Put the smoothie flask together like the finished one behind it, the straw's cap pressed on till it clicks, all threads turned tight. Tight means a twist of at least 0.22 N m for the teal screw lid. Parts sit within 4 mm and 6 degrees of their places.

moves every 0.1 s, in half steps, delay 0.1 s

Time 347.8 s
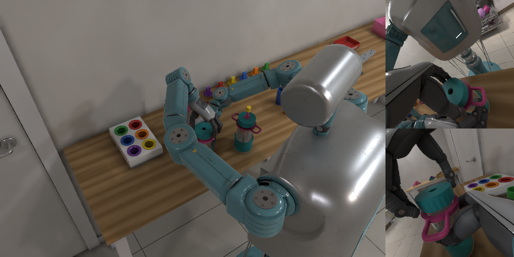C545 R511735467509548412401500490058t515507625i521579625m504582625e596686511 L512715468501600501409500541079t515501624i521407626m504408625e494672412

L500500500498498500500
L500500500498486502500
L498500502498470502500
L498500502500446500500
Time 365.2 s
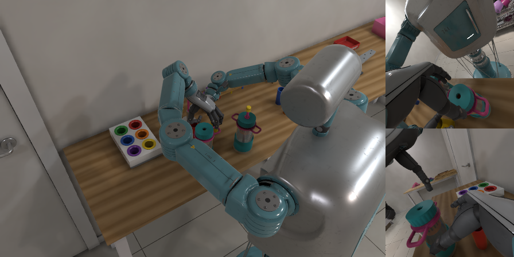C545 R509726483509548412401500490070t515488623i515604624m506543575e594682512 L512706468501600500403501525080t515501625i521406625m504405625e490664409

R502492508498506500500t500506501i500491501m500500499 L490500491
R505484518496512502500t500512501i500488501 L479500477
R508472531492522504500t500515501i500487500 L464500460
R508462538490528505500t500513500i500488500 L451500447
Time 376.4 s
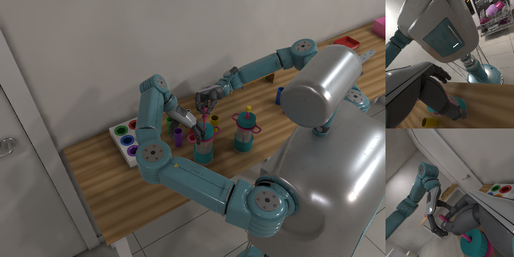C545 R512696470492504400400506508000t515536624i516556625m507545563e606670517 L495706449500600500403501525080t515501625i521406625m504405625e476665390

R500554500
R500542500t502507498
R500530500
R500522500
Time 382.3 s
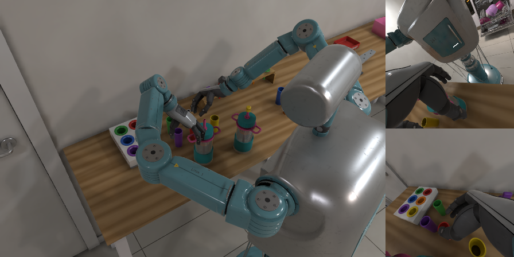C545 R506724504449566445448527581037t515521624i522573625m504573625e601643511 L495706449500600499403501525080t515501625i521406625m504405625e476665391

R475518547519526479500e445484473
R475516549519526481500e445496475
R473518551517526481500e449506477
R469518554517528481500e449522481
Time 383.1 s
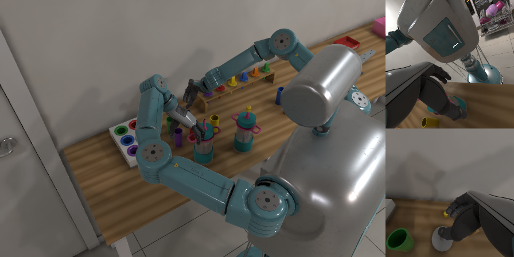C545 R495732527458589483487513598038t515521624i521573625m504573625e582648504 L495706449500600500403501525080t515501625i521406625m504405625e476665390

R467520554519526481500e450576471
R473524549517524483500e448582465
R482530533513516491500e462570470
R491534518506508496500e479554479
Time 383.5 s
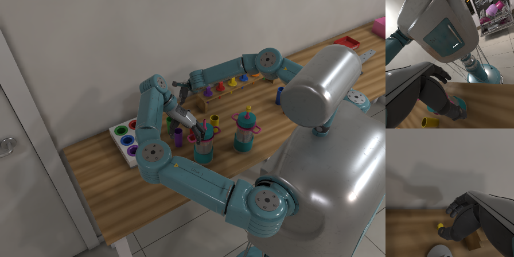C545 R489737538469595499506503600038t515521624i521573625m504573625e571663498 L495706449500600500403501525080t515501625i521406625m504405625e476665390

R498522508
R500508502502500500500
hold
hold
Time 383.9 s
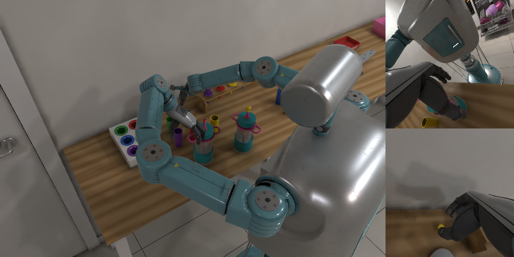C545 R489741539470595502508500600038t515521624i521573625m504573625e568670495 L495706449500600500403501525080t515501625i521406625m504405625e476665390

hold
R500502500
R500516502
R500532502e498536496
R498544502e498548492
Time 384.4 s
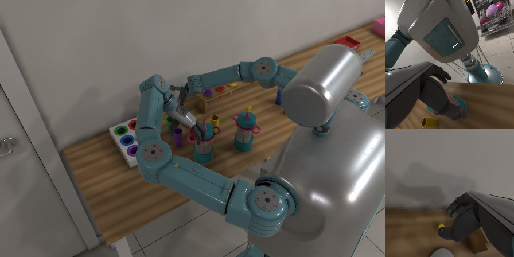C545 R489743540469595502507500600038t515521624i521573625m504573625e568674495 L495706449500600500403501525080t515501625i521406625m504405625e476665390

R500550504e497548486
R500542500e493538484
R500528500502502502500
R500514500
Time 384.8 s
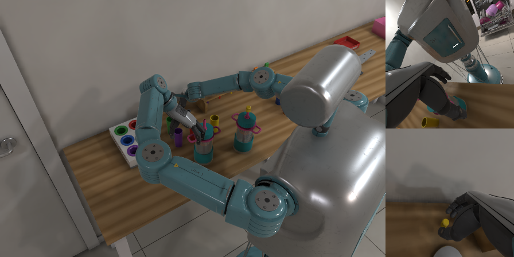C545 R489752540469595502508500600038t515521624i521573625m504573625e567682492 L495706449501600500403501525080t515501625i521406625m504405625e476665390

R500508500500500500500
hold
hold
Rt500502500i500498500m499498501
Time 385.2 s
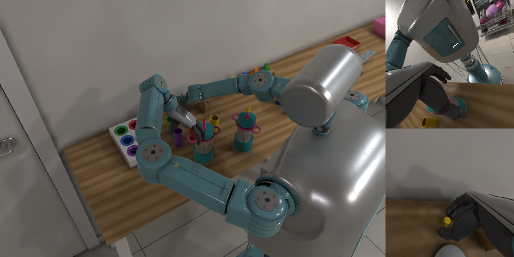C545 R489754540469595503508500600037t515521624i521573625m505573625e567683491 L495706449500600500403501525080t515501625i521406625m504405625e476665390

Rt500504500i500496500m499496500
Rt500504500i500496500m500496500
Rt500504500i500496500m500495500
Rt500503500i500496500
Rt500503500i500496500m500496500
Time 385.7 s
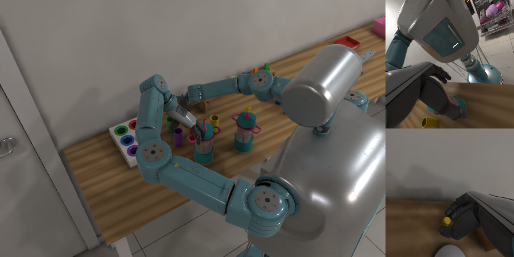C545 R489754540469595503508500600027t516526624i521567625m504568625e567683491 L495706449500600500403501525080t515501625i521406625m504405625e476665390

Rt500503500i500496500m500496500
Rt500503500i500496500m500496500
Rt499503500i500496500m500496500
Rt499504500i500496500m500496500
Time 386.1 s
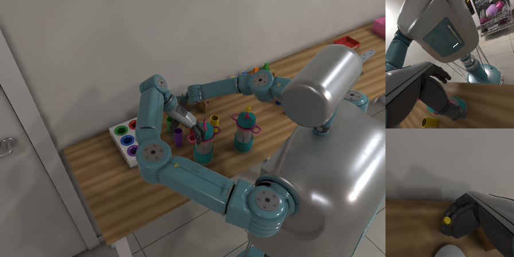C545 R489754540469595503508500600019t515529624i521562625m504564625e567683491 L495706449500600500403501525080t515501625i521406625m504405625e476665390

Ri500495500m500496500
Rt500504500i500495500m500496501
Rt500499500i499500500m500496501
Ri500501500m500496501
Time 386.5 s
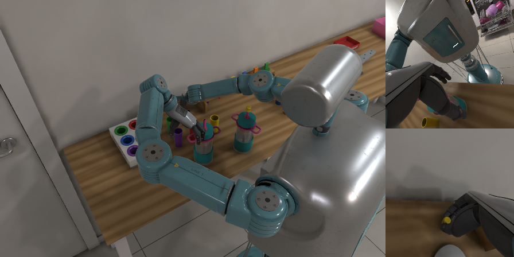C545 R489754540469595503508500600013t515531624i522559626m504560625e567683491 L495706449500600500403501525080t515501625i521406625m504405625e476665390

Rm500495500
Rm500495500
Rt500503500i500498500m500500499
Rt501507498i499495498m500500499
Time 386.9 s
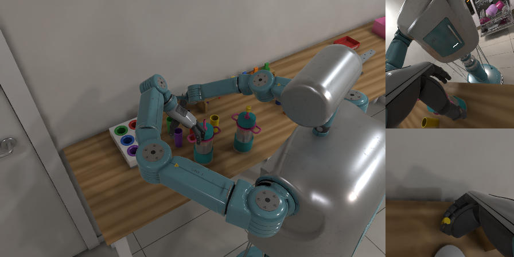C545 R489753540469595503508500600013t515529624i521560626m504556625e567683491 L495706449500600500403501525080t515501625i521406625m504405625e476665390

Rt501511497i499493498m500499499
Rt501511497m500497499
R500498500i500494498
R500476500t500509498
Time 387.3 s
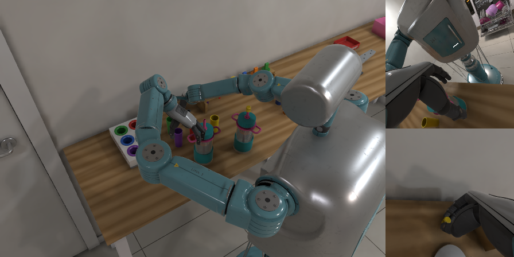C545 R489754540469595502508500600010t515533624i521559625m504557625e567683491 L495706449501600500403501525080t515501625i521406625m504405625e476665390

R500450496500498500500t500507498
R505422484500492500500t500505498i500496498
R512408469500486500500m500498499
R519408451500478500500t500507498e551412549
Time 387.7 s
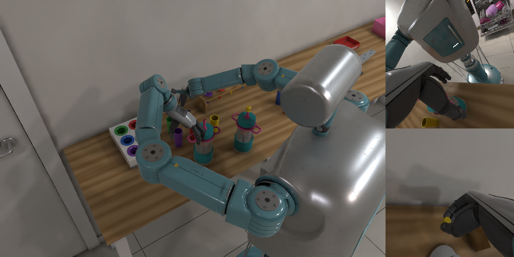C545 R490739536469595501503500600010t515532624i522558625m504556625e573670500 L495706449501600500403501525080t515501625i521406625m504405625e476665390

R524418433500472500500t500508498i499495499m500498499e552414539
R526430419498466500500t500509498m500497499
R529438413498462498500i499494498
R529442411498460498500
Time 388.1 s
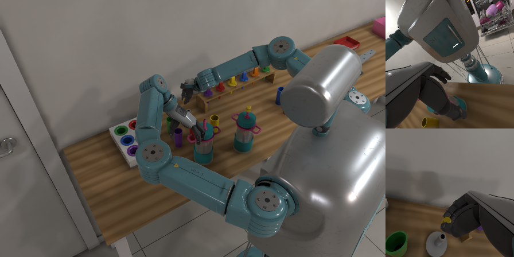C545 R495724520469595494479499598010t515533624i521559625m504556625e584655507 L495706449501600500403501525080t515501625i521406625m504405625e476665390

R529442409498460500500i500493498
R529440409500460500500i500494498e542454508
R529440411500462498500e540452504
R529442411498462498500e532458500
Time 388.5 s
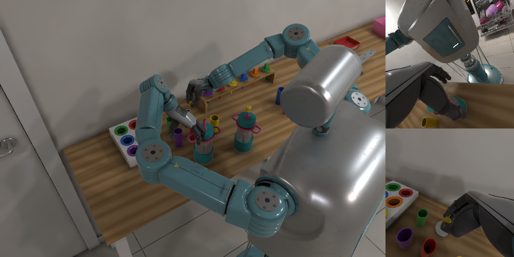C545 R502711501472595486453499588010t515532624i521558625m504556625e593645509 L495706449501600499403501525080t515501625i521406625m504405625e476665390

R529442409498460500500e532464500
R529442409498460500500e528468498
R527442411498462498500e524466495
R527446413500462498500e517468491
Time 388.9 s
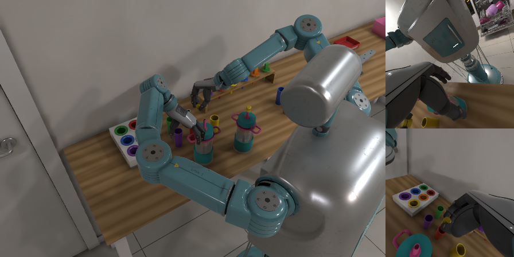C545 R508699482478595479430500571010t515532624i521558625m504556625e600637509 L495706449501600499403501525080t515501625i521406625m504405625e476665390

R524454419500464500500e515472491
R517484445498476500500t500507498i499495499
R510512470498486500500i499496499m500498499
R505518488t499506499
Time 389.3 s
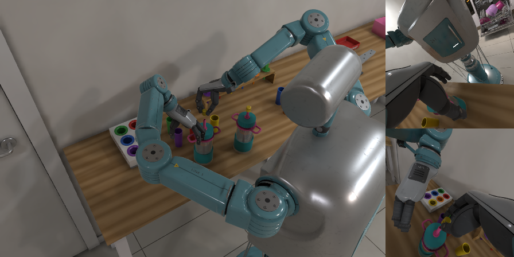C545 R512694469482595475418500557010t515532624i521558625m504556625e601635508 L495706449501600500403501525080t515501625i521406625m504405625e476665390

R500508498
hold
hold
R498504500504500498500
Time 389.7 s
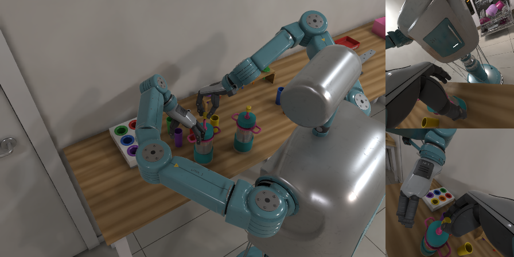C545 R512695469482595474417500556010t514532624i521558625m504556625e601635508 L495706449500600500403501525080t515501625i521406625m504405625e476665390

R498506498508500498500
R498506498510500501500
R498508498508500500500
R500512498506500498500
